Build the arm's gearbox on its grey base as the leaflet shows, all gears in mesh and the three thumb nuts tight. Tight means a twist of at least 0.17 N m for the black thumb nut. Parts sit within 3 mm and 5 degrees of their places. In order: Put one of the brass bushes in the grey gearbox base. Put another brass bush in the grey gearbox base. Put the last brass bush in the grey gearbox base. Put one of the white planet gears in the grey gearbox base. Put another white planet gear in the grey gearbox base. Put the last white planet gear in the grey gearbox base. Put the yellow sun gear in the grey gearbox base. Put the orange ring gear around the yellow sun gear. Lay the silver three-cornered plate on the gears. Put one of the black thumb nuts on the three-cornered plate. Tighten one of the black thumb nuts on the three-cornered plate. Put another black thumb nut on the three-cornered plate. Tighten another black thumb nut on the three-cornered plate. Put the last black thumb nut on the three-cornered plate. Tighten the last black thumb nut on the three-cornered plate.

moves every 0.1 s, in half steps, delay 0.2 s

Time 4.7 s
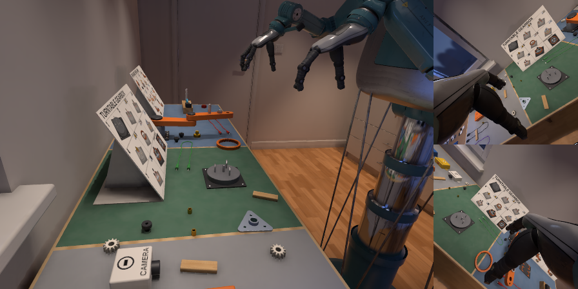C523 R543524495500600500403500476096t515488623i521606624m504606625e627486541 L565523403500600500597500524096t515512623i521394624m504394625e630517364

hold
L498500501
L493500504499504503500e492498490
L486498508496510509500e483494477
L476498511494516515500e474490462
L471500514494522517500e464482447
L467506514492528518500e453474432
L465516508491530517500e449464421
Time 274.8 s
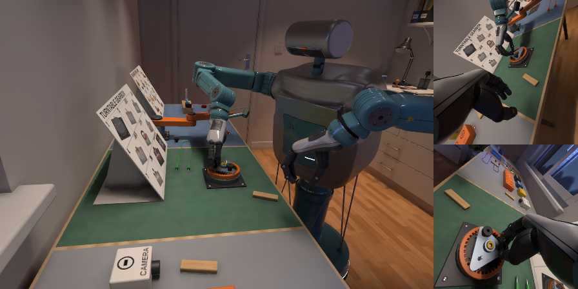C523 R506595437501600500467500405014t510533623i524559625m507564625e490536530 L558578383500600500590500457028t515475624i524431625m506432625e650532365

R496500500501528502500t513520493i498492497
R496500500501526502500
R496500500501524502500
R497500502500522500500t515521492
R497500502500518500500
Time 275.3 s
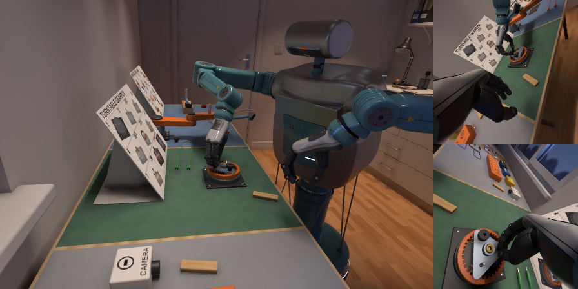C523 R506595437500600500448500414014t510532623i524559625m507564625e490536527 L558578383500600500590500457028t515475624i524431625m506432625e650532365

R497500502503514501500
Rt507521492i497492497m498485494
Rt507522491i497491497m498484493
Rt502519493
Rt498516494m499484493
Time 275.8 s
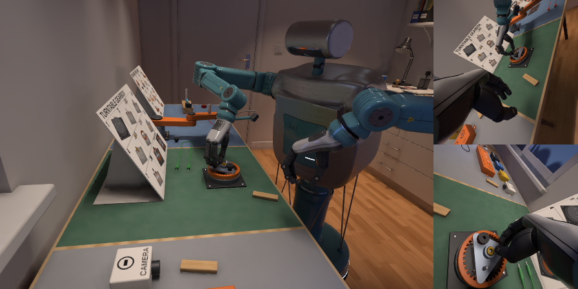C523 R506595437500600500440500420009t523537622i523558624m507564625e491536524 L558578383500600500590500457028t515475624i524431625m506432625e650532365

Ri499493497m500489495
Rt494503499i500497499m500492497
Rt492491502i501505500m500500499
Rt491483504i501511501m500504500
Rt490482504i500511501m500504500
Rt489482503i500508501m500504500
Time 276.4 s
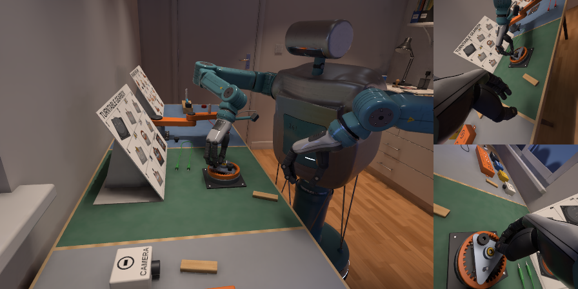C523 R506594437500600500440500420006t525541621i524559624m506565625e491536523 L558578383500600500590500457028t515475624i524431625m506432625e650532365

Rt492490501i500503500m500502500
R500500500500500500500t498499500
Rt501503500
Rm500499500
R500496500
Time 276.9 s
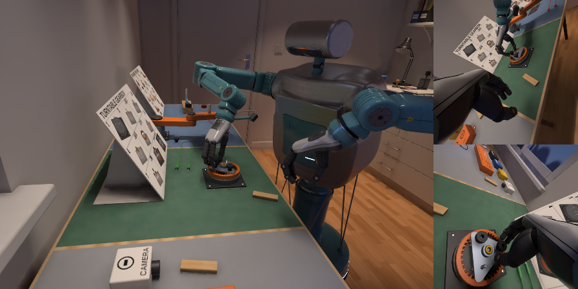C523 R505594438500600500439500421031t513523625i524569625m507569625e491536524 L558578383500600500590500457028t515475624i524431625m506432625e650532365

R500482500
R497466506500502500500e503476505
R482460533503514501500e502468524
R466462562505528504500e500468546
R453474584505532504500
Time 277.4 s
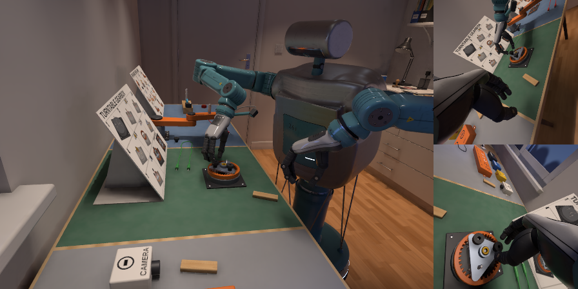C523 R505590439500600500438500422028t515525625i524569625m506568625e491533525 L558578383500600500590500457028t515475624i524431625m506432625e650532365

R447490594505532504500
R448500595506532503500
R449500593507534505500e505500566
R447500594506532503500e509500570
R446500596506530503500e513502577
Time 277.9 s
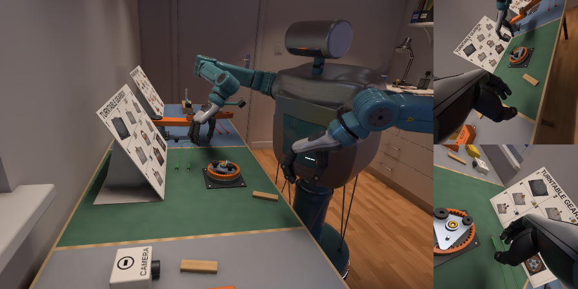C523 R492586461497600505418500443028t515525625i524569625m506568625e491530542 L558578383500600500590500457028t515475624i524431625m506432625e650532365

R448500595508532502500
R449498590508534502500
R449502590508534502500
R446502592508532502500
R447500594508532502500e522506552
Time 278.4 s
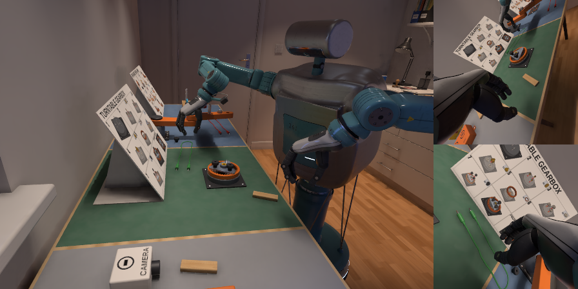C523 R477585488497599512404501472028t515525625i524569625m506568625e495532563 L558578383500600500590500457028t515475624i524431625m506432625e650532365

R448500591508534502500
R448508591507532501500
R449516590505526502500
R467512560504516503500
R489504522503506501500
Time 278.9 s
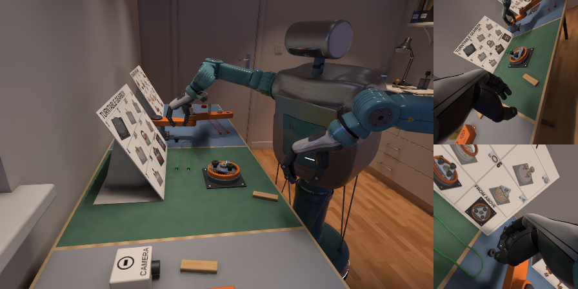C523 R464587511500598518400501498028t515525625i524569625m506568625e499535574 L558578383500600500590500457028t515475624i524431625m506432625e650532365

R500500500
hold
hold
R499528498t500499500m500501500
R499556498
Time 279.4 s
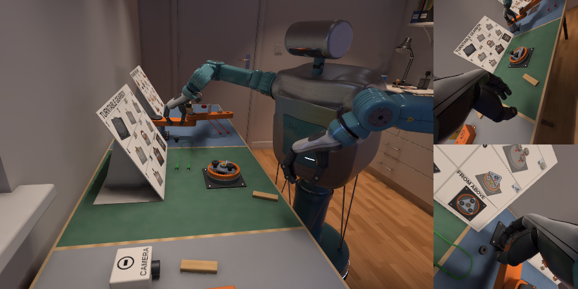C523 R461588516501598519400500503028t515525625i524569625m506568625e502537578 L558578383500600500590500457028t515475624i524431625m506432625e650532365

R499564498
R499554498
R500544500e496506493
R500536500
R500526500
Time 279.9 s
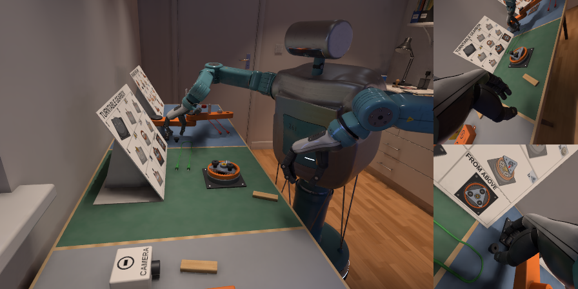C523 R461600515501598519400500502029t515524625i524569625m507569625e501540577 L558578383500600500590500457028t515475624i524431625m506432625e650532365

R500520500
R500510500
hold
hold
R500500500
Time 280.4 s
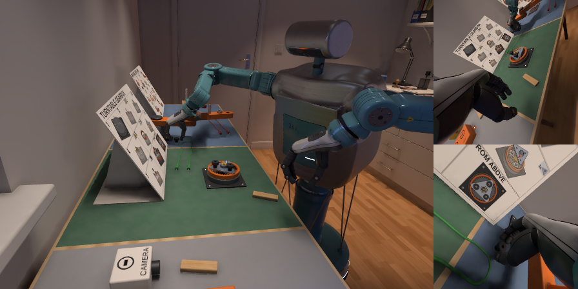C523 R461606515501598519400500502029t515524625i524569625m507569625e500541576 L558578383500600500590500457028t515475624i524431625m506432625e650532365

Rt500503500i500499500m500498500
Rt500506500i500496500m500495500
hold
Rt500505500i500496500m500495500
Rt500505500i500496500m500495500
Rt500500499m500499500
Rt500502499i500501500m500499499
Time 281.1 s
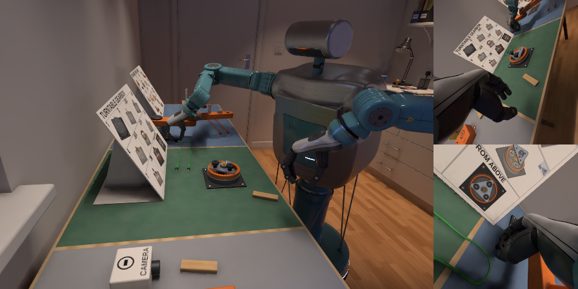C523 R461606515501598519400500502019t515530625i524565625m507564625e500541576 L558578383500600500590500457028t515475624i524431625m506432625e650532365

Rt500507498i500499500m500498499
Rt501511497i499498499m500496498
Rt501511497i499496499m500495498
R500498500i499495499
R500488500
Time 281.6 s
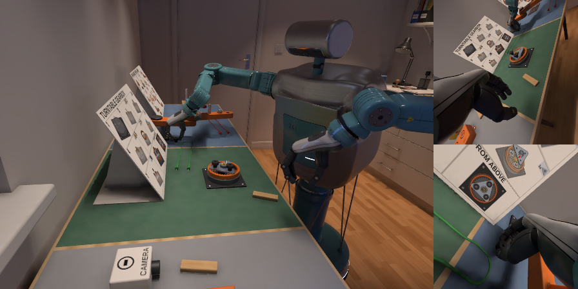C523 R461606515501598519400500502017t515532624i524564625m507563625e500541576 L558578383500600500590500457028t515475624i524431625m506432625e650532365

R500480500
R500484500
hold
hold
hold
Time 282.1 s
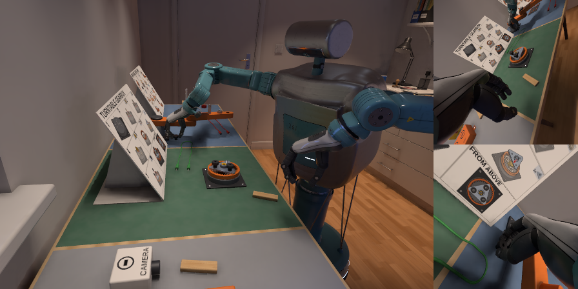C523 R461603515501598519400500502017t515532624i524564626m507563625e500541576 L558578383500600500590500457028t515475624i524431625m506432625e650532365

R502464499
R505432493500494500500
R524422469500476500500
R544436443500458500500e498474492
R559456426500448500500e493474483
R564476418500444500500
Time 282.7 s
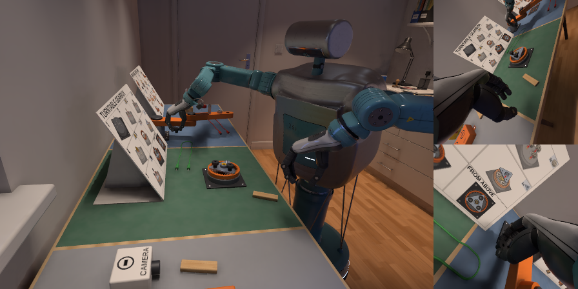C523 R463592513499598519400500495016t515532624i524564626m507563625e501538577 L558578383500600500590500457028t515475624i524431625m506432625e650532365

R566490417500440500500
R564498418500438500500
R566498417499442498500e484486459
R569498414499444498500e482478451
R567498415499442498500
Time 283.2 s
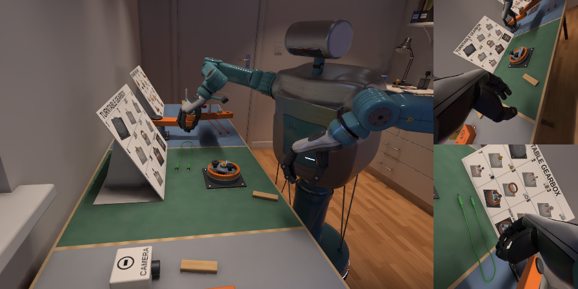C523 R479585492489598517415500447016t515532624i524564626m507563625e498534571 L558578383500600500590500457028t515475624i524431625m506432625e650532365

R564498418500438500500
R564496418499438498500
R565496416499442498500t500508498i499495498
R563494417499442498500e487490436
R564496418499442498500e491486434
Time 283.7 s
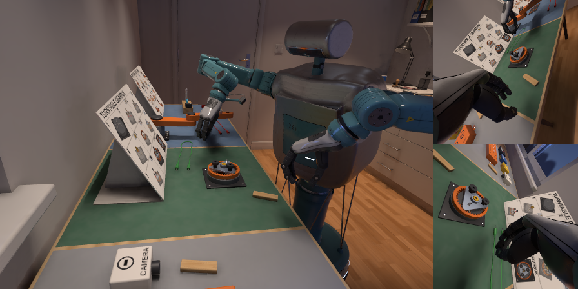C523 R496585470482598509455500411016t515532624i524564626m507563625e493530557 L558578383500600500590500457028t515475624i524431625m506432625e650532365

R563508417497446499500e491496427
R561520420497452499500e495504421
R540518448499470498500e498506446
Re499504482
hold
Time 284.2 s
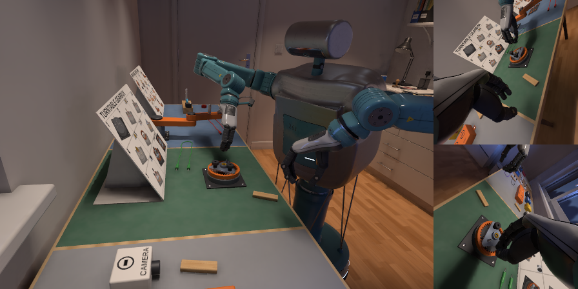C523 R514586448481598500503501400017t515531624i523564625m507563625e491528538 L558578383500600500590500457028t515475624i524431625m506432625e650532365

R498500501
hold
R499508498
R497522499
R498528501
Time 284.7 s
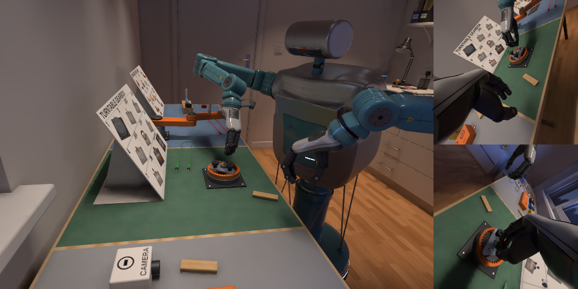C523 R515587446481598499508500400017t515531624i523564625m507563625e491528536 L558578383500600500590500457028t515475624i524431625m506432625e650532365

R498522501
R500514500498500501500
R500512500
R500508500
R500504500
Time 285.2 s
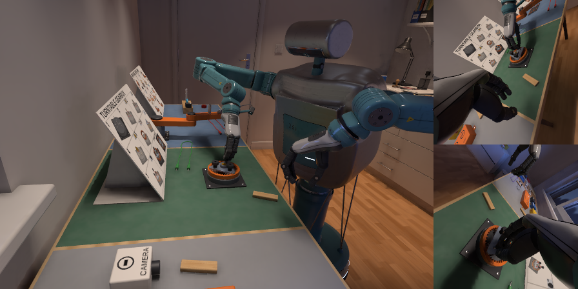C523 R515592446481598498508500400017t515531624i523564625m507563625e490532535 L558578383500600500590500457028t515475624i524431625m506432625e650532365

hold
hold
R500504500
R500508500
hold
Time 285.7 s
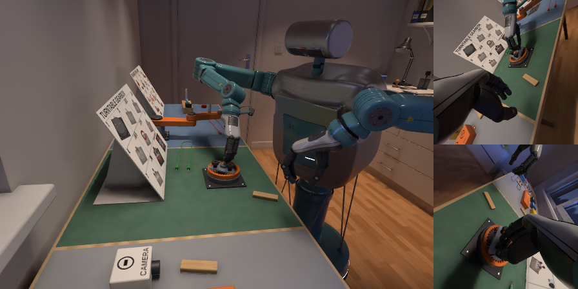C523 R515593446481598498507500400017t515531624i523564625m507563625e490533535 L558578383500600500590500457028t515475624i524431625m506432625e650532365

R500502500
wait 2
Rt500505499i500498499m500498499
Rt501500500i500500501m500499500
Rt500499500i500501500m500501500
Rt500498500i500502500m500502500
Rt500498500i500502500m500503500
Ri500502500m500502500
Rt500498500
Ri500499500m500501500
R499500498502500495500i500500501
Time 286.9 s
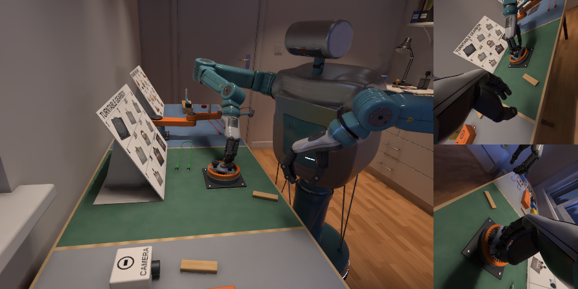C523 R515594446481598498507500400023t515528624i524566625m507566625e490533535 L558578383500600500590500457028t515475624i524431625m506432625e650532365

R497498499503500485500
R495498498501500477500i500501500
R495498498502500474500
R497498499502500478500
hold
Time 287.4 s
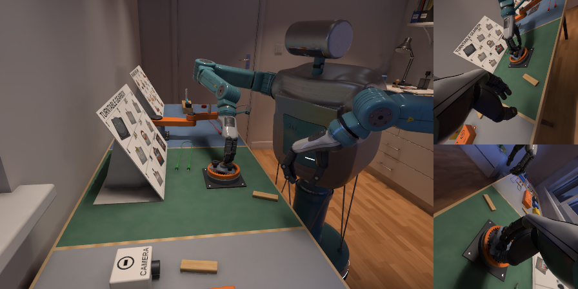C523 R515594446493600499508500400024t515527624i524567626m507567625e490534536 L558578383500600500590500457028t515475624i524431625m506432625e650532365

hold
R500500500
hold
Rt500503500i500497500m500497500
R500500500500504500500t500505500i500495500m500495500
R500500500500508500500t500505500i500495500
R500500500500512500500t500499500i500495500m500495500
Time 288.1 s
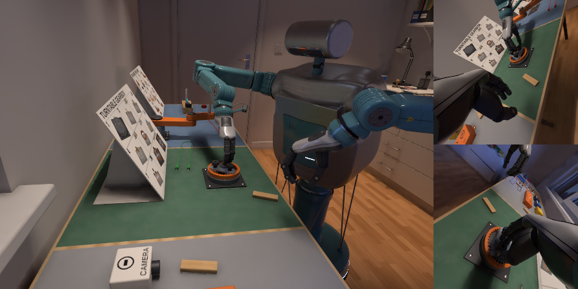C523 R515594445500600500507500400022t515528624i524566625m507565625e490535538 L558578383500600500590500457028t515475624i524431625m506432625e650532365

R500500500500522500500t501505498i500499499m499499499
R500502500500552500500t501510497i499497498m499497498
R500502500500580500500t502514496i499496498m499495497
R499500498500600500500
R499500498500610500500i499495499
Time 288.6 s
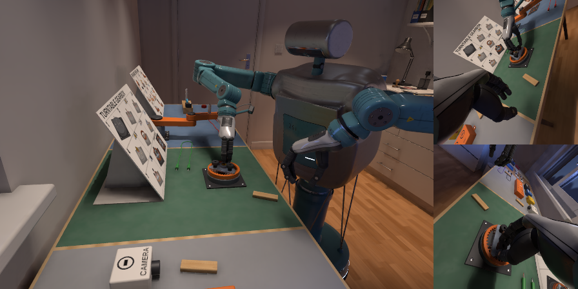C523 R515594446500600500479500402017t515531624i524563625m506563625e490535536 L558578383500600500590500457028t515475624i524431625m506432625e650532365

R499498498498616501500
R499498498499618503500t501512497e528496386
R499500498501618502500e543470384
R499500498503618501500e555444394
R498500501503620501500e558444411
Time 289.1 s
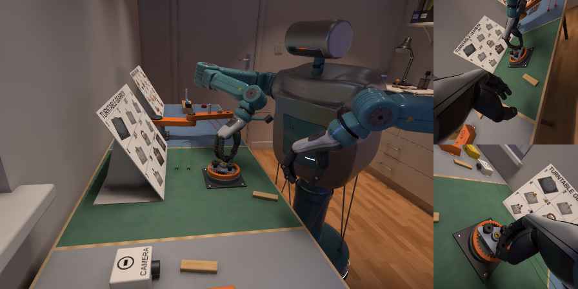C523 R515594445500600499406500465016t515531624i524562625m506562624e493535515 L558578383500600500590500457028t515475624i524431625m506432625e650532365

R498500501501620502500e562448422
R498500501500618500500e560456435
R498498501500618500500e545482450
R500498500500590500500
R500500500502544499500
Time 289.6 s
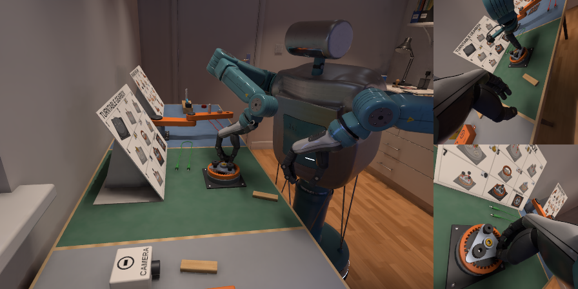C523 R515594445500600500424500565016t514531624i524562625m506562624e508522492 L558578383500600500590500457028t515475624i524431625m506432625e650532365

hold
hold
R500500500500496500500t501509498i499497499m500497499
R500500500500486500500t500502500i500499500m500499500
R498498501500448500500t500499500i500501500m500501500
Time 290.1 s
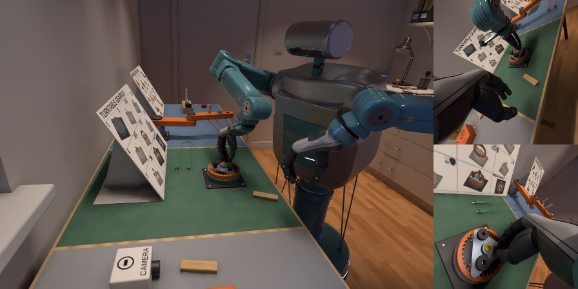C523 R515594445500600500447500585016t514531624i524562625m506562625e511524488 L558578383500600500590500457028t515475624i524431625m506432625e650532365

R498496501500408500500t500499500i500501500m500501500e488466532
R500496500500388500500t500498500i500502500m500502500
R501498502500386500500i500503500m500502500
R501500502499386498500e465476570
R500500500499384498500
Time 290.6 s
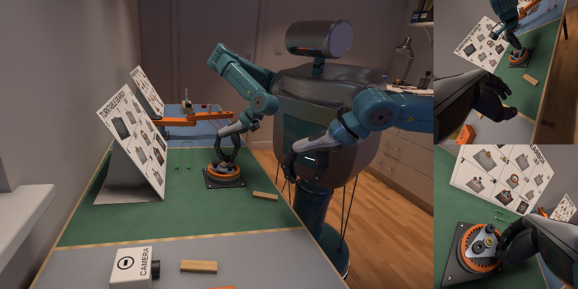C523 R515593445499600500406499533021t515528625i523564625m506564625e509518494 L558578383500600500590500457028t515475624i524431625m506432625e650532365

R500498500500384500500t499500499e458492594
R501500502500386500500e463498598
R500500500500386500500
R500500500499388498500t500499500m500501500
R498500501501400497500i500501500e485506577
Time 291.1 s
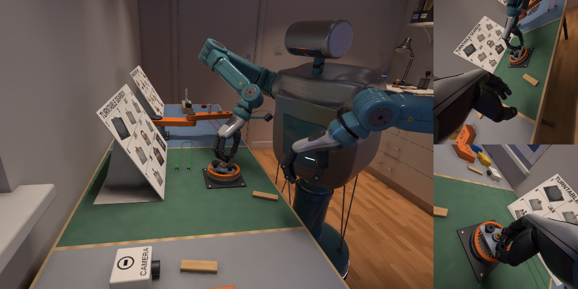C523 R515593445499600500424500435023t514527624i523566625m506565625e499515515 L558578383500600500590500457028t515475624i524431625m506432625e650532365

R498500501501414497500e502486545
R500500500499424498500t501500500m500501500
R497500499499432498500
R495498498498436501500e490522515
R498498497498438501500e475566516
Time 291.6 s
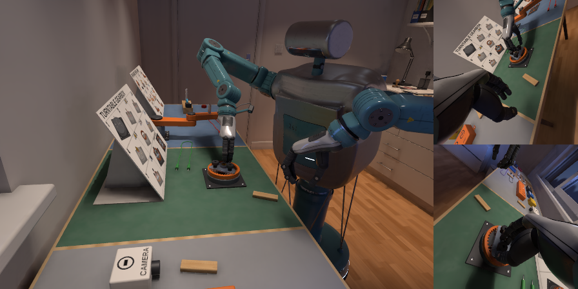C523 R515593446500600501502501400025t515527624i523567625m506567625e496514533 L558578383500600500590500457028t515475624i524431625m506432625e650532365

R499502498500436500500e468598513
R498504501502424499500e473614497
R500498500500412500500e484606475
R501500502500400500500
R500502500500390500500
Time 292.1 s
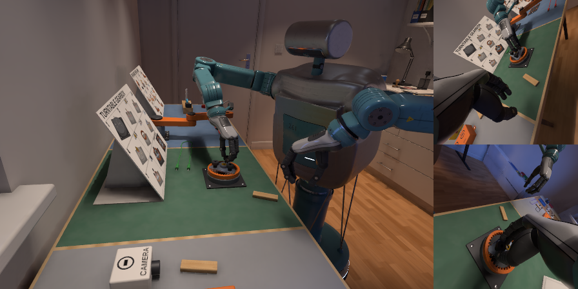C523 R515593445500600500555501416025t515527624i523567625m506567625e490532534 L558578383500600500590500457028t515475624i524431625m506432625e650532365

R499500498500384500500
R502500499500384500500e527508391
R502502499501384502500e535490391
R499502498500384504500
R499504498500384504500e548486405
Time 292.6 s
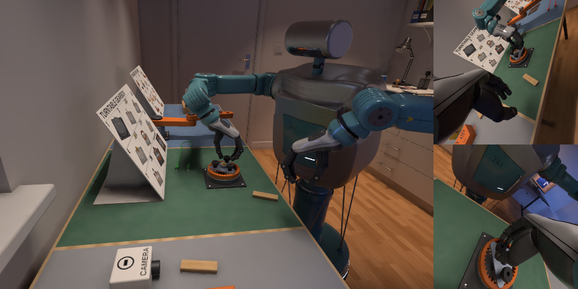C523 R515593446501600499600499501025t515527624i523567625m506567625e492545514 L558578383500600500590500457028t515475624i524431625m506432625e650532365

R499502498500386504500e550466417
R500500500502416503500e538462445
R497500499502462503500
R497502499
hold
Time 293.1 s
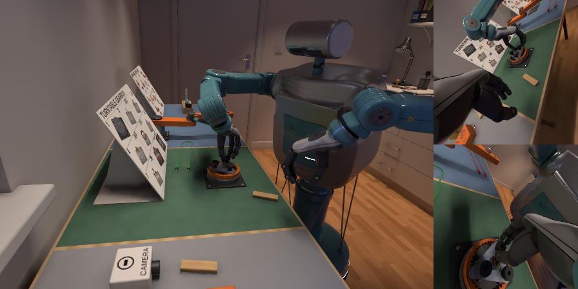C523 R516594445502600500563499578025t515527624i523567625m506567625e503540493 L558578383500600500590500457028t515475624i524431625m506432625e650532365

hold
R500500500499502503500t500503500i500497500m501497500
R498500501501506502500i500496500m501496500
R498500501500512500500t500503500i500496500m500496500
R500500500500524500500t500498500i500496500m500496500
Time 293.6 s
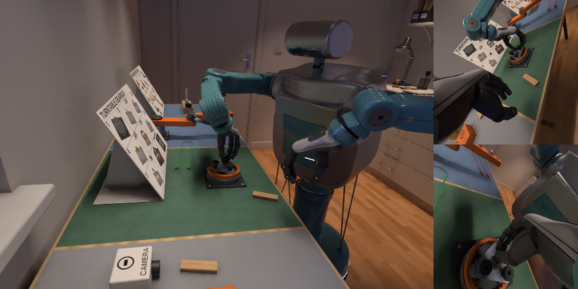C523 R515594445500600500563500578022t515528624i523565625m506565625e504539492 L558578383500600500590500457028t515475624i524431625m506432625e650532365

R500500500500558500500t500501500i500499500m500499500e478500535
R500500500500592500500t501506499i500498499m500498499
R497500499500610500500t501511497i499496498m499496498e456500586
R500500500500614500500t501512497i499495498m499495497
R500500500497616499500i499494499m500494498e462488604
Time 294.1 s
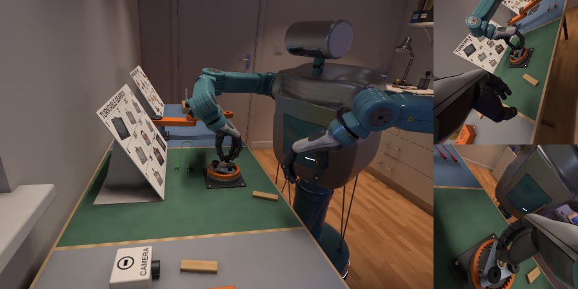C523 R515594446499600500593501538018t515529624i524562625m507563625e499540499 L558578383500600500590500457028t515475624i524431625m506432625e650532365

R500498500497616499500
R500498500497614499500e482468599
R499500498499612498500
R500500500497600499500e504442564
R500500500497588499500e516422532
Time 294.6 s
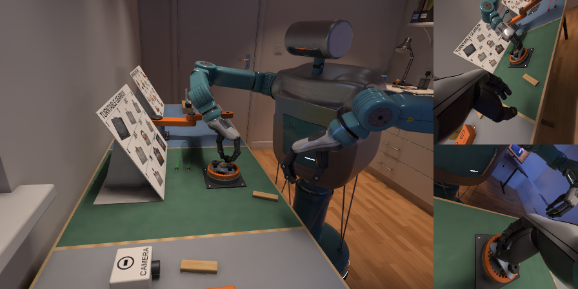C523 R515594445499600501580501440016t515530624i524562625m507562625e491536525 L558578383500600500590500457028t515475624i524431625m506432625e650532365

R499500498497578499500
R499500498499566498500e538400486
R500498500500554500500e541410475
R500500500500548500500e531440478
R501500502500548500500e510484492
